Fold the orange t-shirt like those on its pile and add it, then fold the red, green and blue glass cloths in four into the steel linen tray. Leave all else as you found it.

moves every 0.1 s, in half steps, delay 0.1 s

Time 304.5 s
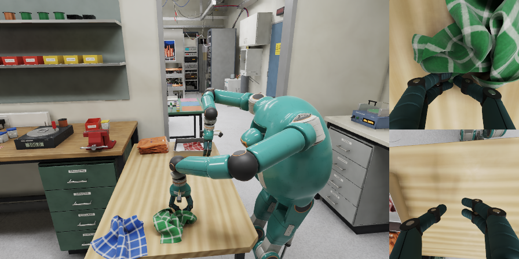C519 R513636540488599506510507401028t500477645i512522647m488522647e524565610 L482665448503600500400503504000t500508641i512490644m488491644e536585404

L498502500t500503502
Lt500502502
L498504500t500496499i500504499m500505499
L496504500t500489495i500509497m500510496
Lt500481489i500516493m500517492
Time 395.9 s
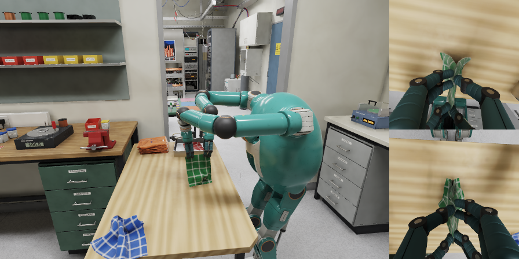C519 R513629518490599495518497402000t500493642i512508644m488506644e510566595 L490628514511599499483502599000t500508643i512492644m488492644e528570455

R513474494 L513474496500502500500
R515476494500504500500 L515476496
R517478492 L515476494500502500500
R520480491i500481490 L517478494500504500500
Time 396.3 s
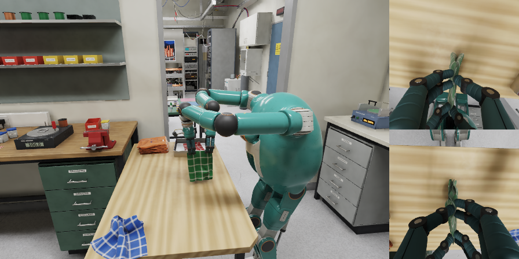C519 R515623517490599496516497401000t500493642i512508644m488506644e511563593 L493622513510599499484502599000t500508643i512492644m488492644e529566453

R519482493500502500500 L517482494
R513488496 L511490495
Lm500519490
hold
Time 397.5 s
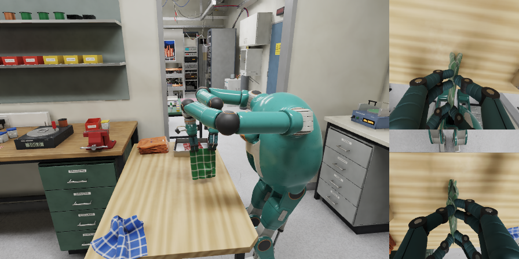C519 R519619515490599496514497401000t500493642i512508644m488506644e511560591 L496619512510599499486502599000t500508643i512492644m488492644e530564450

B500497500
B501493499
B501489498
B502485497
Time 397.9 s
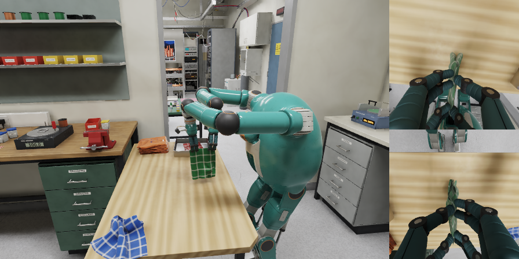C519 R518619516490599496514497401000t500493642i512508644m488506644e510560592 L496619513510599499486502599000t500508643i512492644m488492644e529564451

B502480496
B502477496
B503473496
B503470495
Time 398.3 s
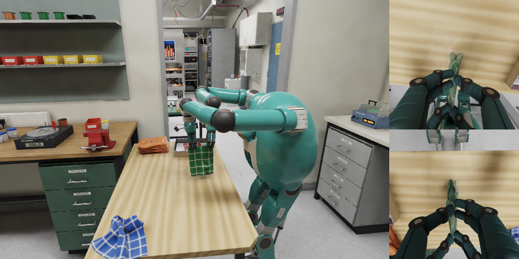C519 R517619524490599496513497401000t500493642i512508644m488506644e509560601 L494619521510599499487502599000t500508643i512492644m488492644e527564460

B503468494
B504465494
B504463494
B504463494
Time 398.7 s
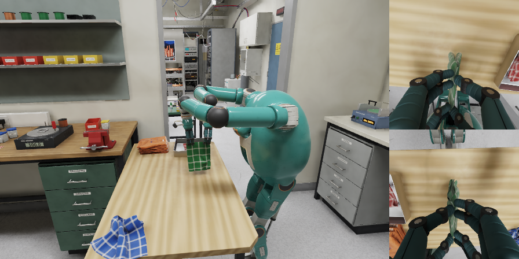C519 R513619538490599496512497401000t500493642i512508644m488506644e507560616 L491619535510599499489502599000t500508643i512492644m488492644e522564475

B504462493
B504462493
B504461493
B504463494
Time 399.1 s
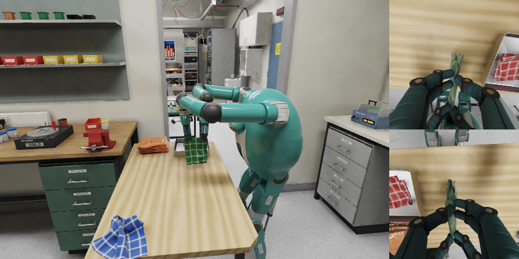C519 R509619558490599496510497401000t500493642i512508644m488506644e505560634 L487619556510599499491502600000t500508643i512492644m488492644e517564492

B504464494
B504466494
B503468494
B503471495
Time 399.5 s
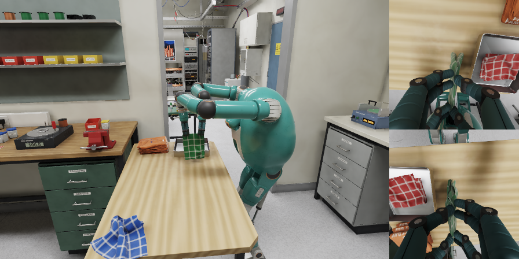C519 R506619573490599496508497400000t500493642i512508644m488506644e503560651 L484619571510599498492503600000t500508643i512492644m488492644e513564509

B503475496
B502479497
B502482497
B502486497
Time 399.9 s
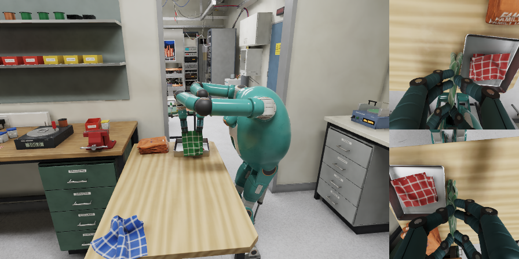C519 R504619587490599496507497400000t500493642i512508644m488506644e502560663 L481619586510599498494503600000t500508643i512492644m488492644e510564521

B501491498
B500495499
hold
hold
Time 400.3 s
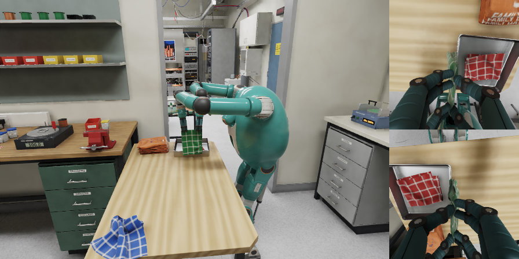C519 R503620592490599496506497400000t500493642i512508644m488506644e501560668 L480619591510599498495503600000t500508643i512492644m488492644e508564526

hold
hold
hold
hold
R499502510 L499502510
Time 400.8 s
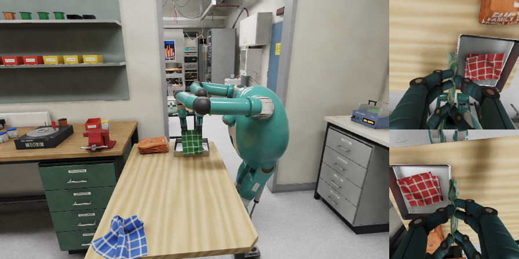C519 R503619592490599497506497400000t500493642i512508644m488506644e501560668 L480619591510599498495502600000t500508643i512492644m488492644e509564526

R499506522502500500500 L499506522502500500500
R498510528504500500500 L498510528
R498510528 L498510528502500500500
R500512528502500500500 L498510528502500500500
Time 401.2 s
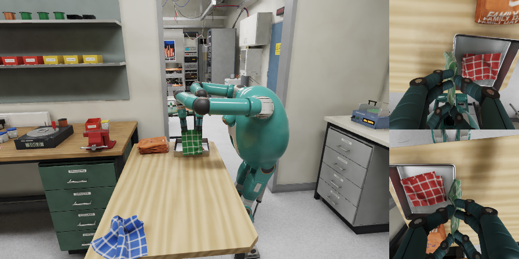C519 R503621597489599498506499400000t500493642i512508644m488506644e502561671 L480620595510599499494502600000t500508643i512492644m488492644e508565529

R500514528 L500512530502500500500
R500516530 L500516532502500500500
R498516532 L498518532
R498520532 L498520532
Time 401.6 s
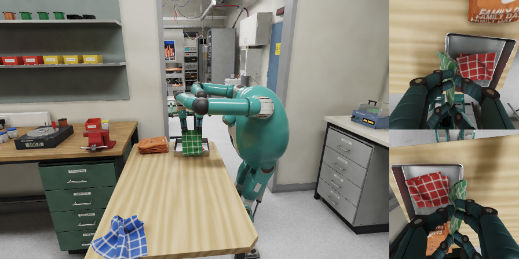C519 R503624603489599499506499400000t500493642i512508644m488506644e503562677 L480623602511599500494500600000t500508643i512492644m488492644e507567535

R500522532 L500520532
R500522534502502500500 L500522532
R498522534 L500524532
R498522532 L500524532
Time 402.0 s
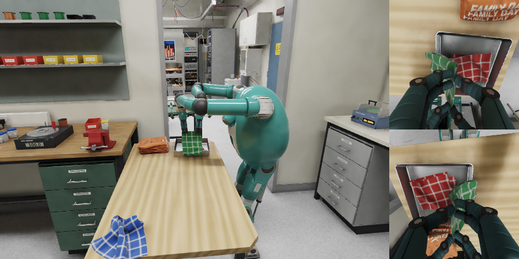C519 R502628609489599499506500400000t500493642i512508644m488506644e504565684 L480627608510599500494500600000t500508643i512492644m488492644e507569541

R500524530 L500524532502500500500
R498526530502500500500 L500524530
R498526530 L500526530
R498526530 L500526530
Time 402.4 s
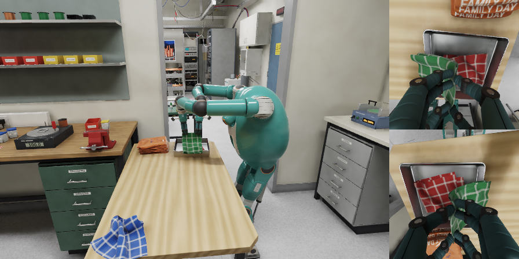C519 R502634617490599500505501400000t500493642i512508644m488506644e506568690 L479633615511599501494500600000t500508643i512492644m488492644e507572548

R500526530502500500500 L500526530502500500500
R500526530 L500524530
R498522528 L500524526502500500500
R498522528502500500500 L498524526
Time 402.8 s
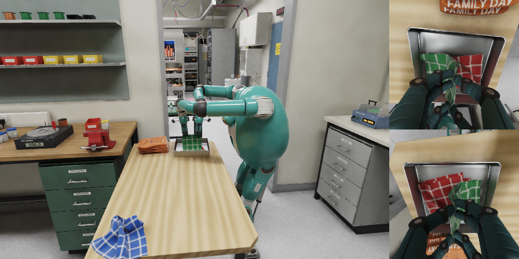C519 R502639622489599501506502400000t500493642i512508644m488506644e509570696 L479638621511599502494499600000t500508643i512492644m488492644e508575555

R498522526 L498522526504498502500
R500522526502500500500 L500520526
R499522524502500500500 L501520524502500500500
R499520522 L501520524
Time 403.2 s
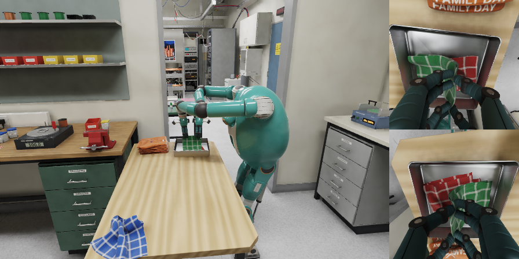C519 R502643628489599502506503400000t500493642i512508644m488506644e511572700 L479642626510599504493497600000t500508643i512492644m488492644e509578560

R501520522502500500500 L499520522502500500500
R501518520e506500508 L501520520
R499518516502502500500e506500506 L501518516502500500500
R497518514502502500500 L499518516502500500500
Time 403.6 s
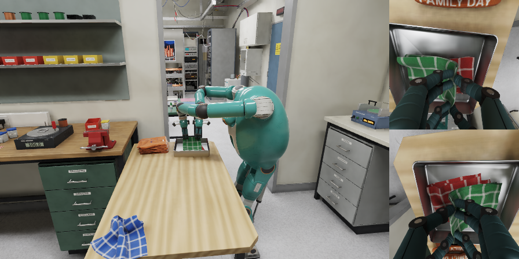C519 R502648633490599504506504400000t500493642i512508644m488506644e513573703 L479647632510599505494496600000t500508643i512492644m488492644e511581565

R499516516502500500500 L499516516
R501520516502500500500 L501520514502500500500
R499516512502500500500 L499516512
R499516510502500500500 L499516510502500500500
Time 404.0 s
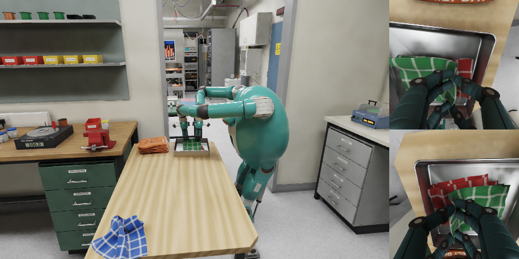C519 R502652636489599505505506400000t500493642i512508644m488506644e515575705 L479651635510599506494494600000t500508643i512492644m488492644e513583569

R499514510502500500500 L499514510502500500500
R500510506 L500510506
hold
hold
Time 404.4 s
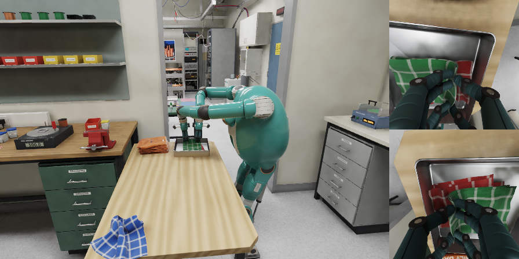C519 R502655638489599506505507400000t500493642i512508644m488506644e515576706 L479654637510599507494494600000t500508643i512492644m488492644e514585572

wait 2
R500500504 L500502504
R499502510 L499504510
R501504514 L501504512
R501506512t500521488i500482492m500483492 L501504512t500478487i500517493m500518492
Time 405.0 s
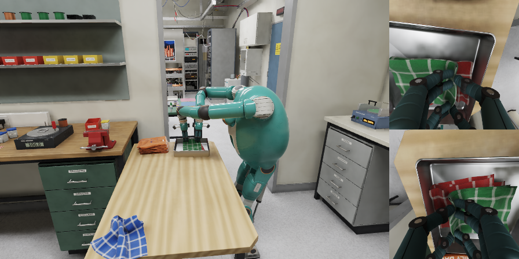C519 R502655639489599506505507400000t500493642i512508644m488506644e516576706 L479654637510599507494493600000t500508643i512492644m488492644e515585573

Rt500516492i500487494m500487494 L500502508t500482490i500514494m500515494
R500500502t500514493i500489495m500489495 Lt500483491i500513495m500513494
R500498502t500509496i500493497m500493497 L500498502t500488494i500508497m500509496
Rt500499500i500501500m500501500 Lt500498499i500501500m500500499
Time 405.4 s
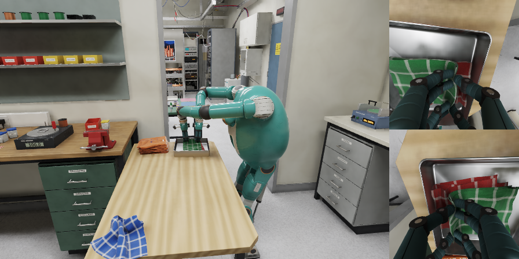C519 R502655640489599506505507400000t500493643i512508645m488506644e517576708 L479654639510599507494493600000t500508643i512492644m488492645e516585575

Rt500493503i500505502m500507502 Lt500506502i500495502m500495502
Rt500492503i500506502m500508502 Lt500507502i500494502m500494502
Rt500493502 Lt500507503i500494502m500494502
Rt500494501i500505501m500505501 Lt500506501i500494501m500494501
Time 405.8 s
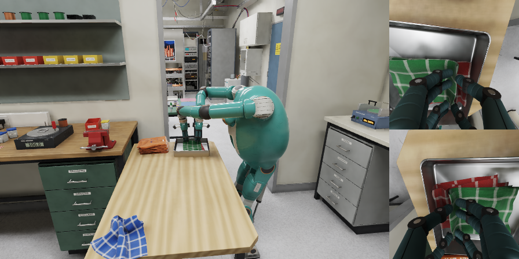C519 R502655640489599506505507400004t500489644i512511646m488510646e517576708 L479654639510599507494493600004t500511644i512490646m488489646e516585575

Rt500496500i500504500m500504500 Li500496500m500496500
R500498500 L498498500
hold
Rt500497500i500503500m500503500 Lt500503500i500497500m500497500
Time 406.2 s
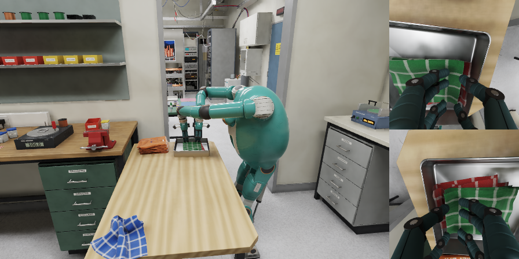C519 R502655640489599506505507400017t500482646i512517647m488517646e517576708 L479654639510599507494493600018t500518646i512483647m488483647e516585576

Ri500503500m500503500
hold
hold
hold
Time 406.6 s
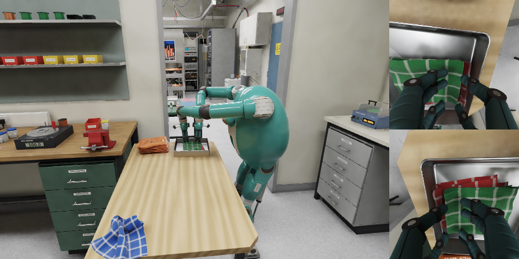C519 R502655640489599506505507400024t500479646i512520647m488520646e517576708 L479654639510599507494493600023t500521646i512480647m488480647e516585576

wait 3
R502486500t500499500 L500486500i500499500m500499500
R502470500i500501500m500501500 L500470498t500501500
R500462498 L498462498
R502462496t500499500i500501500m500501500 L498464496i500499500m500499500
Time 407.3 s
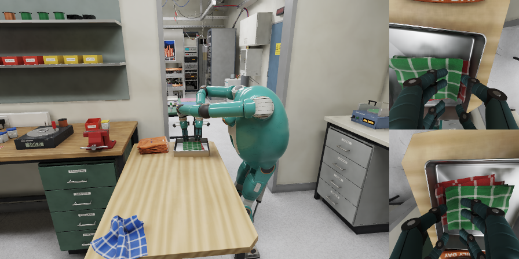C519 R502651640489599506505507400025t500479646i512520647m488520646e517574708 L479650639510599507494493600025t500521646i512480647m488480647e515583575

R502462494 L498460494
R502460492t500499500i500501500m500501500 L496458492t500501500i500499500
R505458484 L495458484
R508454474498500500500t500499500m500501500 L494456474498500500500i500499500m500499500
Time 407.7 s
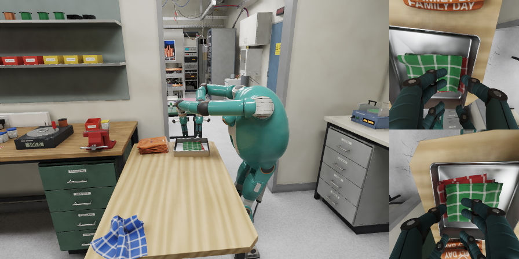C519 R502642639489599506505507400027t500478646i512521647m488521647e517570708 L478641637510599507494493600026t500522646i512479647m488479647e514578572

R508452464 L492454463
R508454460498500500500 L492454461498500500500
R506472474 L496472474
hold
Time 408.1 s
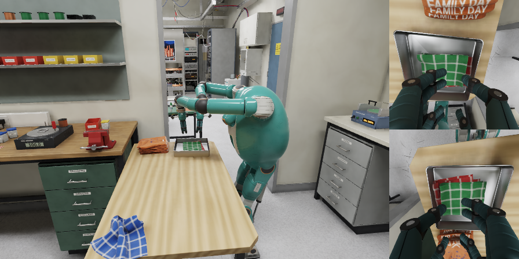C519 R504633632489599505505505400028t500477646i512521647m488522647e514565704 L477632630510599506494495600027t500523646i512478647m488478647e511573565

hold
L500500502
hold
B500502500
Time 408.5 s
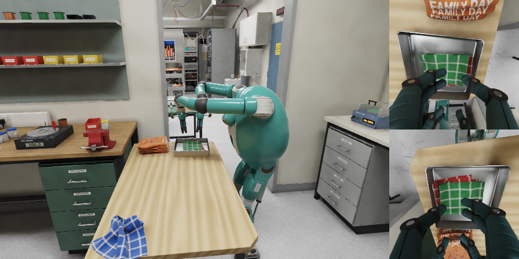C519 R504632632489599505505505400028t500477646i512521647m488522647e513565703 L477632630510599506494495600027t500523646i512478647m488478647e510572563

B500505501
B500508502
B501511502
B501515503
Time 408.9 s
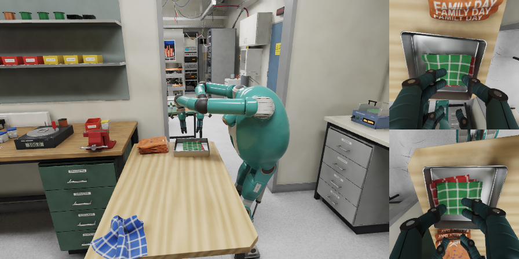C519 R504632630489599505505505400028t500477646i512521647m488522647e513565701 L477631628510599506493495600027t500523646i512478647m488478647e510572562

R500500498 B501518503
B501521504
B501523504
B501526505
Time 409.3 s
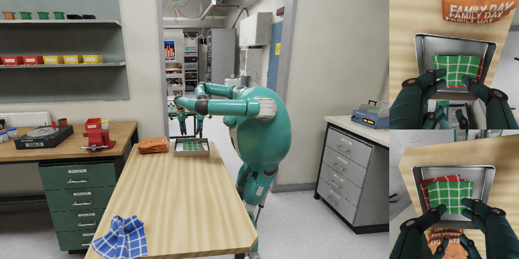C519 R504632620489599504506505400028t500477646i512521647m488522647e512565693 L476631618510599506492495600027t500523646i512478647m488478647e511572553

B501529506
B501531506
B501533506
B502535507
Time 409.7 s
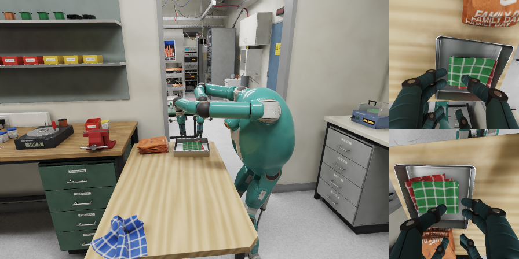C519 R504632606489599504508505400028t500477646i512521647m488522647e511565679 L476631603510599506491495599027t500523646i512478647m488478647e512572540

B502536507
B502537507
B501539507
B501539508
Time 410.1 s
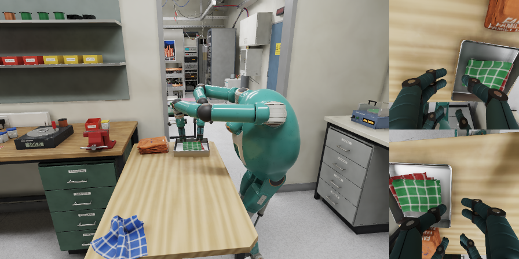C519 R504632588489599504510505401028t500477646i512521647m488522647e510565662 L476632585510599506489495599027t500523646i512478647m488478647e513572523

B501539508
B502539508
B502540507
B502540507
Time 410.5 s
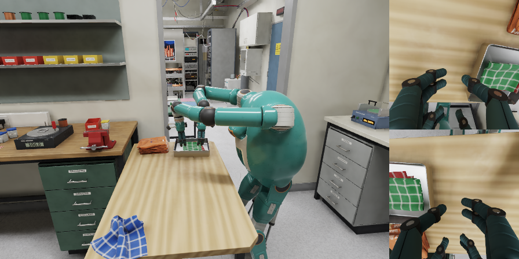C519 R505632569489599504513505401028t500477646i512521647m488522647e509565643 L477631566510599507486495599027t500523646i512478647m488478647e516572504

B502539507
B501537508
B501536507
B501535507
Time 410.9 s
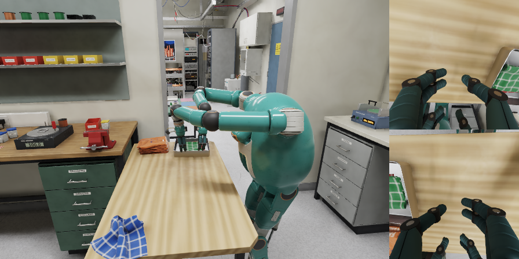C519 R506632551489599504515505401028t500477646i512521647m488522647e508565625 L479631546509599507484495599027t500523646i512478647m488478647e518572486

B502534506
R500500500 B502532506
L500500500 B501529506
B501526505
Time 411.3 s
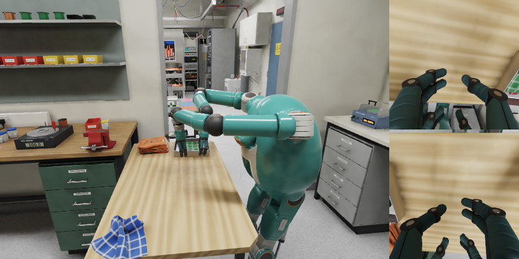C519 R507632535489599504517505402028t500477646i512521647m488522647e508565609 L480631530509599507482495598027t500523646i512478647m488478647e520572470

B501524504
B501521504
B501518504
B501515503
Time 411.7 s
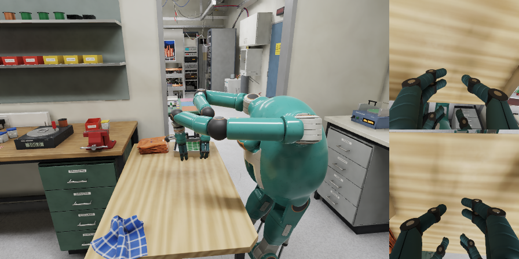C519 R508632524489599503518505402028t500477646i512521647m488522647e508565597 L481631519509599507481495598027t500523646i512478647m488478647e523572458

B500512502
B500509502
B500506501
hold
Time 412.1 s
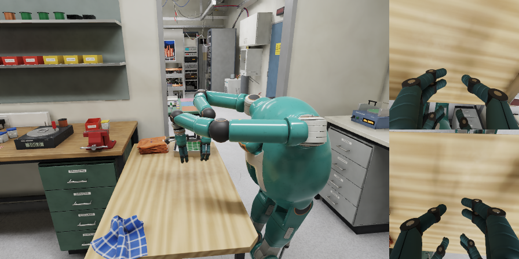C519 R509632519489599503518505402028t500477646i512521647m488522647e508565591 L482631513509599507480495598027t500523646i512478647m488478647e524572452

hold
hold
L494500470500500502500
L488498437497500506500
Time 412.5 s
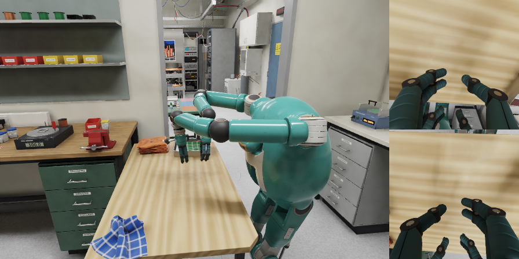C519 R509632518489599503518505402028t500477646i512521647m488522647e508565590 L482631513509599507481495598027t500523646i512478647m488478647e524572452

L485498422497498506500
L486500426497498506500
L484500428497500506500
L484500427497500506500
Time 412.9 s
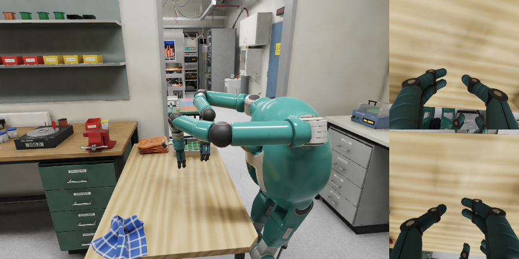C519 R509632518489599503518505402028t500477646i512521647m488522647e508565590 L479631496505600505480496598027t500523646i512478647m488478647e523571438

L484500428497498506500
L483500429497498506500
L483500429497500506500
L483500429497500506500
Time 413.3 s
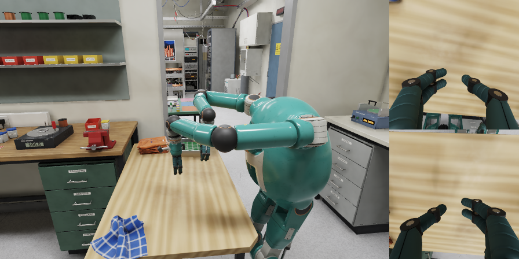C519 R509632518489599503518505402028t500477646i512521647m488522647e508565590 L475631481500600503479497598027t500523646i512478647m488478647e524571426

L483500431497500506500
L481500433497498506500
L481500433497498506500
L481500431497500506500
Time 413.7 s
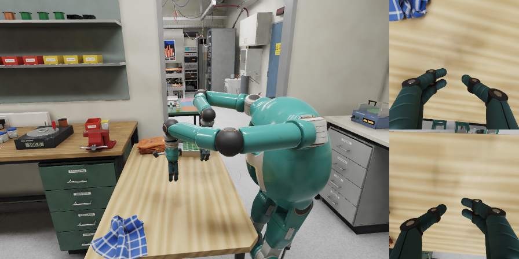C519 R509632518489599503518505402028t500477646i512521647m488522647e508565590 L472631468497600501479498598027t500523646i512478647m488478647e527570416

L481500433497500504500
L481502433497500504500
L480504435497500504500
L480508435497498504500
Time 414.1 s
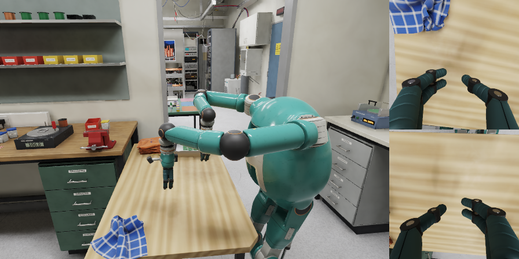C519 R509632518489599503518505402028t500477646i512521647m488522647e508565590 L467631452493600499479500598027t500523646i512478647m488478647e530570408

L478514437498498502500
L478518437496500501500
L478520437
L477522439498500502500
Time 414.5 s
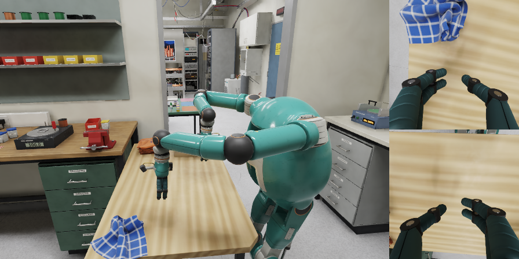C519 R509632518489599503518505402028t500477646i512521647m488522647e508565590 L463634438492600496478502598027t500523646i512478647m488478647e531571404

L477528439497500504500
L477530439
L477532439498500502500
L475534440496500501500
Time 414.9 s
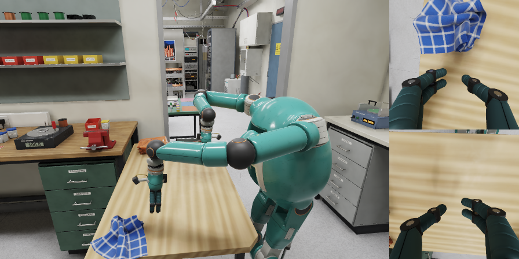C519 R509632518489599503518505402028t500477646i512521647m488522647e508565590 L458640424491599495478503598027t500523646i512478647m488478647e533574402

L477536442495500503500
L477538440
L477538440498498502500
L475534448498500502500
